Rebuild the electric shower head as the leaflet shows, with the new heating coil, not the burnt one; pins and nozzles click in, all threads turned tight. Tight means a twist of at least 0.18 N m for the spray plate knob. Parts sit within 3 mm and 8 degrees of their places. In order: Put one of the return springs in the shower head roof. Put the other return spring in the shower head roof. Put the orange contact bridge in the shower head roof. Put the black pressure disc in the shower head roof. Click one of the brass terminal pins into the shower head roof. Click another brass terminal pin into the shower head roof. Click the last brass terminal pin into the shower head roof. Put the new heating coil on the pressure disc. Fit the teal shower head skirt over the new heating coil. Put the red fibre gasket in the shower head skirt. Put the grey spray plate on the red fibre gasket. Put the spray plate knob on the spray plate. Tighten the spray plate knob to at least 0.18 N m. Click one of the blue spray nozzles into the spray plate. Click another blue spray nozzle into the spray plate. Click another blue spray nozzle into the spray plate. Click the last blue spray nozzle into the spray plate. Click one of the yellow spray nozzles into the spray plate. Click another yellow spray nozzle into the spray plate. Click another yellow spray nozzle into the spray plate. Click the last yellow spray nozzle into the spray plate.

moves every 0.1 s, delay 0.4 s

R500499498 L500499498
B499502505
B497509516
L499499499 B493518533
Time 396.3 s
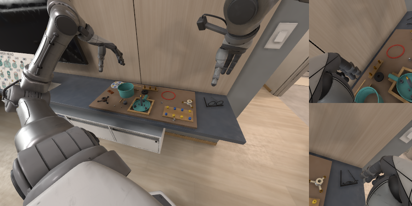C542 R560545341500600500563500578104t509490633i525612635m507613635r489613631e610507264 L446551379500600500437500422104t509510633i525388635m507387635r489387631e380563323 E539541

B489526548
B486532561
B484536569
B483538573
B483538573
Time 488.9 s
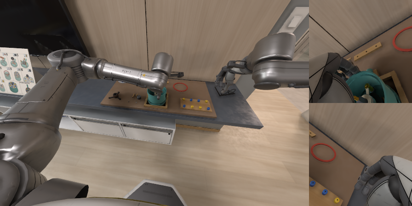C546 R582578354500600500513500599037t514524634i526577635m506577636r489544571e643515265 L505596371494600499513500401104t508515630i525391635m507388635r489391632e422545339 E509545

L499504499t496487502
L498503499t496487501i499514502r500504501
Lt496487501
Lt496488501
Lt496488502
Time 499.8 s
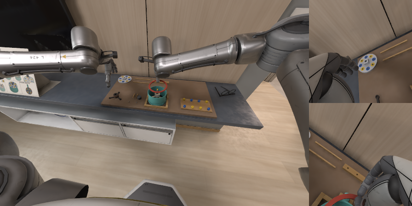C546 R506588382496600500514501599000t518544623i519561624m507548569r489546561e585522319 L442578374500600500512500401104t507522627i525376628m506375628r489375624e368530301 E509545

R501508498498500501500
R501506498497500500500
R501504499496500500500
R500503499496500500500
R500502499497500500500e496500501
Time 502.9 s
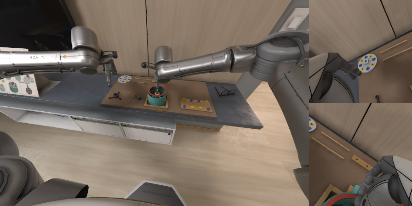C546 R505597382491599491513510599000t519544622i519561624m507548569r489546561e586529320 L442578374500600500512500401104t509510633i525389635m507388635r490456572e368530301 E509545

R501500499500500500500t500499500i500501500 L499511528500503500500t502490501i500506500m500508500
L499515543500505500500t502490500i500508499m500510500
Rt500499500i500502500 L499519550501506500500t502490500m500511500e515514521
Rt499494500i499504500m500499505r500499504 L498520554501508500500t502490500i500506499m500511500
Rt499494500m500499507r500499506 L498519554501509500500t502489500i500507500m500511500
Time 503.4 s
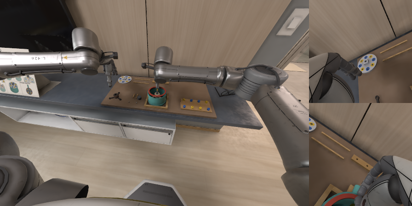C546 R505598382491599491513510599000t519544622i519561624m507548569r489546561e587550321 L442580378500600500512500401095t510503634i526393637m507391635r490456572e370532304 E509545

Rm500500506r500499506 L498520554501509500500t502489500i500510500m500511500
R501498498i500499500m500500502r500499505 L499520553502508500500t502489500i500510500m500511500
R505492496i500499500m500500502r500499504 L498520552502508500500t501492500i500511500m500510500
R510483492m500499503r500499503 L498521550502507500500t500498500i500511500m500505500e530517525
R520479481501500500500m499500502e521492493 L499520539502505500500t500499500i500505500m500504500e527515520
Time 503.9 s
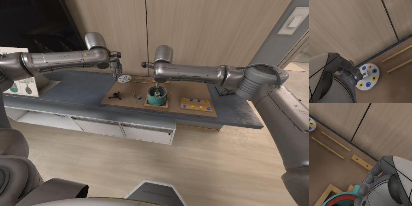C546 R505597382491599491513510599002t518538622i518566624m507547575r489545565e587549321 L441589404500600498498498400064t512487634i525405635m507409635r490456572e379539315 E509545

R530479469502500499500m499500502r500500501 L500517525t500499500i500504500e520514515
R536482461502500498500m500501502 L500511512502501500500t500497500i500501500m500502500r500500499e511511508
R537480460502500497500 Lt500501500
R537482459501500497500 Lt500499500i500501500m500501500
R538483459501500497500 Lm500499500
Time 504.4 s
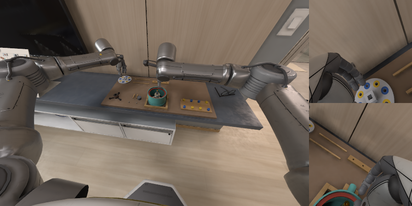C546 R509593378491599492513510599002t517537622i518565624m507546578r489543570e592547319 L440600426500600499487499401043t514479634i525419635m507420635r490456572e390547324 E509545

R539484459502500497500 Lt500499500r500500501
R539484459502500497500
R537485460501500497500
R535487462501500497500e531485469 Lm500501500
R526493471
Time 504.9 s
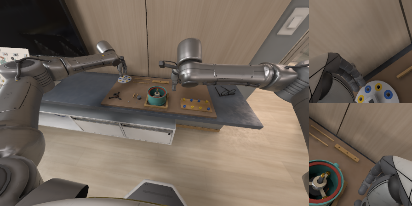C546 R529582357496600497514504599003t517537622i518565624m507547580r489543571e616541307 L439602430500600500486500401040t514477634i525421635m507421635r490456571e392548326 E509545

R514499482500499498500e509521493
R508502489e493571511
R507503494499501500500e490572511
R506503497e492539505
Re496509502
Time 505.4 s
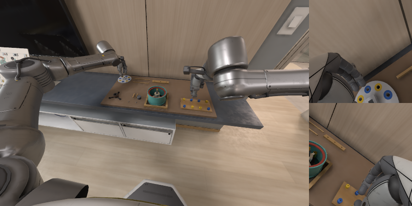C546 R545577341499600501514499599003t517537622i518565624m507547580r489543571e629536295 L439602430500600500486500401040t514477634i525421635m507421635r490456572e392548326 E509545

hold
hold
hold
hold
R500500499 L500499499
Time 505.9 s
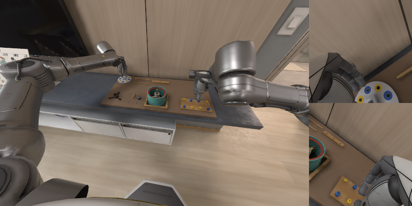C546 R548578338499600500514500599003t517537622i518565624m507547580r489543571e627557297 L439603430500600500486500401040t514477634i525421635m507422635r490456572e392548326 E509545

hold
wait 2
L501510498t500498500i500503500m500503500
L501519498t501496500i500505500m500505500
L500521498
L500513499500500500500t501496500i500505500m500505500
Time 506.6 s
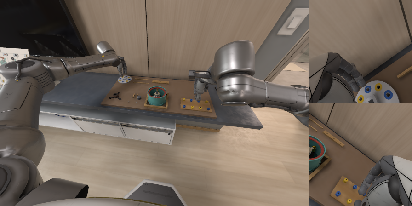C546 R548578338500600500514500599003t517537622i518565624m507547580r489543571e627558298 L439603430500600500486501401040t514477634i525421635m507422635r490456572e392548326 E509545

L500506499t501497500i500505500m500505500
Lt501497500i500505500m500505500
Lt501497500i500505500m500505500
Lt501496500i500505500m500505500
Lt500501500i500501500m500501500
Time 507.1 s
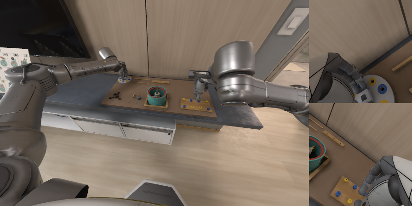C546 R548578338500600500514500599003t517537622i518565624m507547580r489543571e627558297 L439611430500600500486500401029t515472634i525428635m507428635r490456572e392552326 E509545

Lt500495499i500502499m500502499r500500499
L501496498t501489497i499504498m500504497r500500497
L502492497t501485496i499506498m500506497
L510486490t501486496r500500497
L520482480t501486497i499507498m499507498r500500497
R501499499 L531479470t501487497r500500497
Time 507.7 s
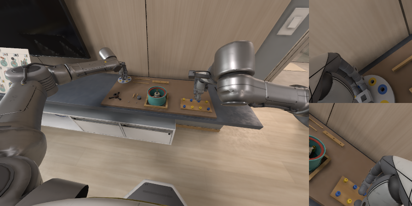C546 R548578338500600500514500599003t517537622i518565624m507547580r489543571e627558298 L439611430500600500486500401022t515471634i526433635m507432635r490456571e392553326 E509545

L538479464t501487497r500500497
Re500502500 L541479461t501486496r500500497e501489500
L542480461t501486496r500499497e505488503
L542480461t501486496r500499497
L542480461t501487496
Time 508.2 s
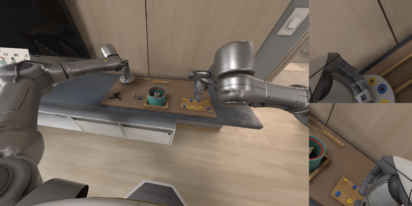C546 R548578338500600500514500599003t517537622i518565624m507547580r489543571e627558298 L450602419500600501486501401021t515469634i525433635m506433635r490456566e389549324 E509545

L542480460t501487496r499499498
L542480461t501487496
L542480460499500500500t501487496r500499499
L542482460t500487497r500499499e522489512
L542482460t500487497e525489513
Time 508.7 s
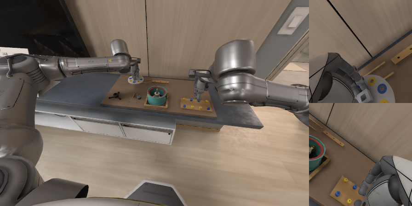C546 R548578339500600500514500599003t517537622i518565624m507547580r489543571e627557298 L469593402500600501486501401021t515469634i525433635m506433635r490455562e390544325 E509545

L542483461t500486497e529490514
L541485462t500486496e531492514
L537490465t500486496e529492512
L526501475t500486496e522500509
L513511486t500486496
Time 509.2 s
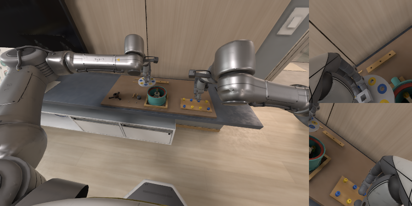C546 R548578339500600500514500599003t517537622i518565624m507547580r489543571e627558298 L492583381500600501486501401021t515470634i525433635m506433635r489453560e402539332 E509545

L504510495t500486496m500506497
L500504498t500486496
Lt500486496
Lt500487497
L499500499t500487497
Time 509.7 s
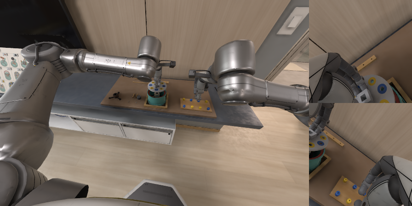C546 R548578339500600500514500599003t517537622i518565624m507547580r489543571e627557298 L504584370500600500486500401021t515469634i525433635m506433635r489453560e410538335 E509545

L498504500500500499500t500487497
L498508500t500486496m500506498
L498511500500500499500t500486496
L499512500t500486496
L499513499t500487496
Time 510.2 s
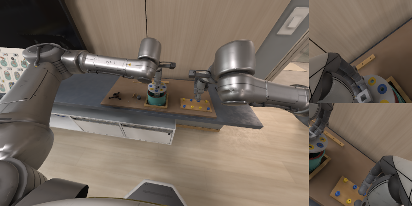C546 R548578339500600500514500599003t517537622i518565624m507547580r489543571e627557298 L504585370500600500486500401021t515470634i525433635m506433635r489453560e410539335 E509545

L500513499t500487496
L500511499t500487496
L500509499t500487496
L500506499t500487496
Lt499487497
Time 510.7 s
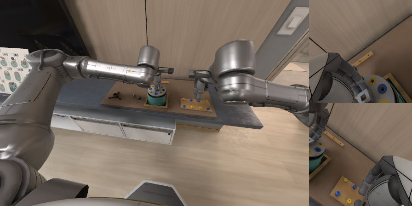C546 R548578339500600500514500599003t517537622i518565624m507547580r489543571e627557298 L503592370501600500486500401021t515469634i525433635m507433635r489453560e409544335 E509545

Lt500486497
Lt499486497
L499500499t500490498i499505499m500505499
Lt500497499i500502499m500502499
Lt500501500i500499500m500500499
Lm500499500
Lt500501500i500499500m500499500
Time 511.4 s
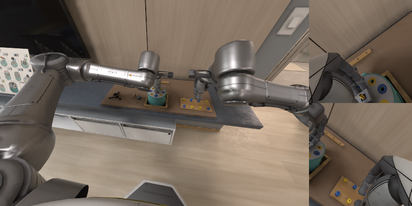C546 R548578339500600500514500599003t517537622i518565624m507547580r489543571e627557298 L503595371501600500486500401021t515469634i525433635m507433635r489453560e410546336 E509545

Li500499500m500499500
L499498499t500503500i500497500m500497500
L498491499t499505500i500496500m500495500
L498483499i500496500r500500501
L498485499t500502500i500496500m500496500r500502505
Lt500499500r500503507
Lr500503507
Lr500501506
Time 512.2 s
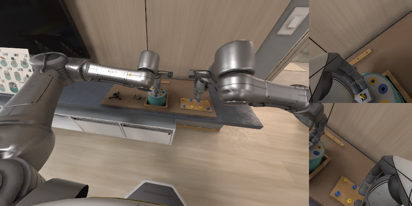C546 R548578339500600500514500599003t517537622i518565624m507547580r489543571e627557298 L503594370501600500486500401029t515474634i526429635m507429635r489453560e409545335 E509545

Li500499500
L500499499t499504501i499494502m499504498
Lt497514502i497482503m498518486
Lt495526501i495472501m499528465
Lt495529498i494472497m500520459r500500501
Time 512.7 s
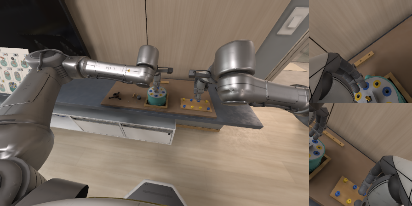C546 R548578339500600500514500599003t517537622i518565624m507547580r489543571e627557298 L503590370501600500486500401034t514474634i526425635m507425635r489457569e409543335 E509545

Lt497521497i494482496m501508468
Lm501501481
Lm501501490
hold
L498499499t500496501i499502501m500500498
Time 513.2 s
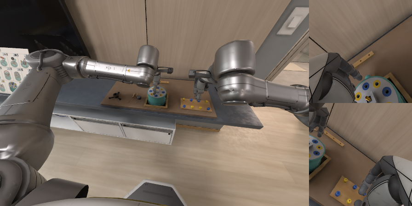C546 R548578339500600500514500599003t517537622i518565624m507547580r489543571e627557298 L503590370501600500486500401065t510503635i520393636m506452594r489457571e409543335 E509545

L488500501t501493501i499505501e491498496
L475500502t502490501i500508501e477497490
L463500504t502490500i500509500e467496484
L456502504499500501500t501491500i500510500e464500481
L453502506t502491500i500510500e462499478
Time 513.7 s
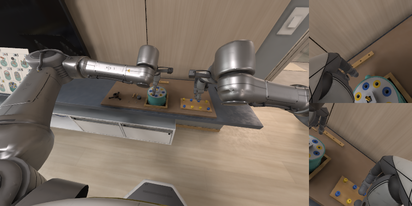C546 R548578339500600500514500599003t517537622i518565624m507547580r489543571e627557298 L502590370501600500486500401071t509508634i516389635m507453580r489457571e407543334 E509545

L455507504t502490500i500510500e464500477
L464517503499500501500t502490500i500510500e473507482
L476525502t502491500i500511500e484512489
L488527502t502491500i500511500
L496523500t500499500i500503500
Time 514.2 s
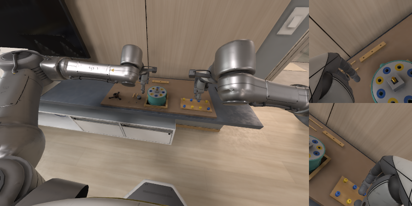C546 R548578339500600500514500599003t517537622i518565624m507547580r489543571e627557298 L482591373500600499486499401047t512492634i516405635m507453580r489457571e389541324 E509545

L500513499t499504500i500501500
Lt500502500i500502500
Lt501497500
Lt501495500
Lt500498500i500502500
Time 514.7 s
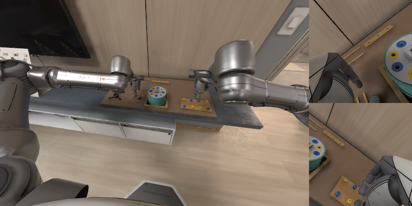C546 R548578339500600500514500599003t517537622i518565624m507547580r489543571e627557298 L473603374500600498486498401030t513481634i516418635m507453580r489457571e384547321 E509545

L501501499t500494499i500507499m500500499r500500499
L503510499t501497500i500503500m500500501r501500500
L505519498t501496500i500504500m500500501
L504519498t501497500i500504500
L502514499t501496500
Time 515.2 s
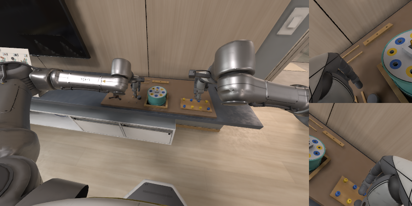C546 R548578339500600500514500599003t517537622i518565624m507547580r489543571e627557298 L473603374500600498486498401027t514480634i517421635m507453580r489457571e384548321 E509545

Lt501496500i500504500r499500500
L500501499t501496500i500504500
Lt501496500i500504500
Lt501496500i500504500
Lt500499500i500501500
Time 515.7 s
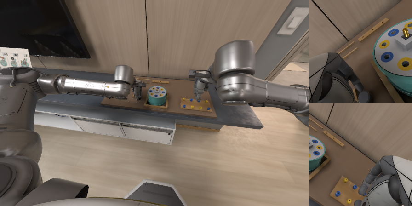C546 R548578339500600500514500599003t517537622i518565624m507547580r489543571e627557298 L475611374500600498486498401018t515474634i517427635m507453580r490457571e386552322 E509545

Lt500495499i500506498m500500498r500500499
Lt500490497i501511496m500500496r500500497
Lt501486496i502513496
L500496499t501487496m500500497r500500497
L500492499500499500500t501486497i502512497m500500497r500500497
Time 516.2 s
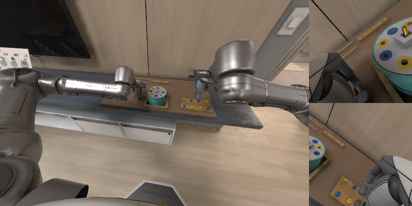C546 R548578339500600500514500599003t517537622i518565624m507547580r489543571e627557298 L475611374500600498486498401012t515470634i517431635m507453580r489457571e386553322 E509545

L500481499500495500500t501487497m500500497r500500497
L501470499500490500500t500488497i501513496m500500497r500499497
L503460499500481500500t501488497m500500497r500499497e515477511
L507455498500473500500t501488497m500500497r500499497
L517458497500467500500t500488497i502513496m500500497r500499497
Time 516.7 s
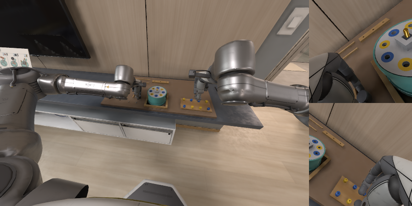C546 R548578339500600500514500599003t517537622i518565624m507547580r489543571e627557298 L475610374500600498487498401010t515469634i517432635m507453575r489457566e386552322 E509545

L529465495499465501500t500488497m500500497e555474529
L539476494499464501500t500488497m500499497r500499498e568463528
L544484493500465501500t500488497r500498499e574456522
L544491492500468501500t500487497m500499499e573459514
L541494493500473501500t500487497e566465507
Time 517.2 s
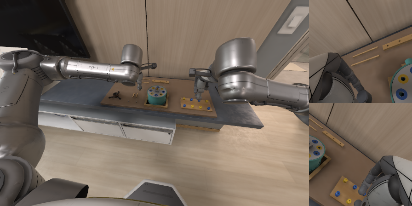C546 R548577339500600500514500599003t517537622i518565624m507547580r489543571e627557298 L481588373502600498535497406010t515469634i516432635m507453570r489455561e401539331 E509545

L530500495500482501500t500487497e550475502
L519504497500490500500t500487496e532485500
L507504498500495500500t500487496e515495500
Lt500488496e506499500
L499500499t500488497
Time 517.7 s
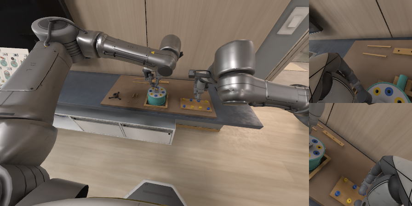C546 R548578338500600500514500599003t517537622i518565624m507547580r489543571e627557298 L500585370502600498575498434011t515469634i516432635m507452568r489453560e429523338 E509545

R499499499 Lt499488497
Lt499488497
L499503499501501500500t499487497e501499500
L499506499502501500500t499487497e502496499
L499507499t499487497e503496499
L499506499t499487497e504496499
